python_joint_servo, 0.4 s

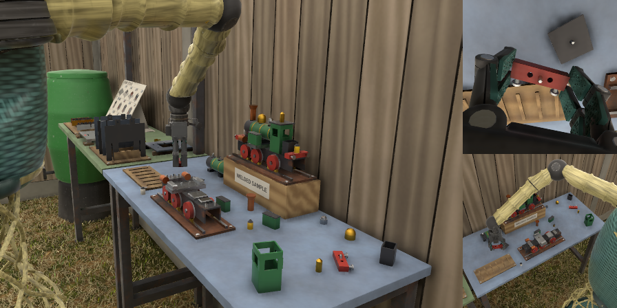R joints 97 -4 51 74 -70 -54 -70, 760 205 78, 1 0 -100, -64 -77 -1, 72. Torso joints 792. Base. Camera -166 -903 484, 71 65 -26, 68 -73 2
arm.servo_j([1.687, -0.070, 0.886, 1.297, -1.223, -0.946, -1.227])
arm.gripper.move(0.072)
torso.move(0.792)
base.move(0.000, 0.000, 0.000)

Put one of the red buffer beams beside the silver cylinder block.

arm.servo_j([1.759, -0.035, 0.845, 1.438, -1.217, -0.892, -0.871])
arm.gripper.move(0.061)
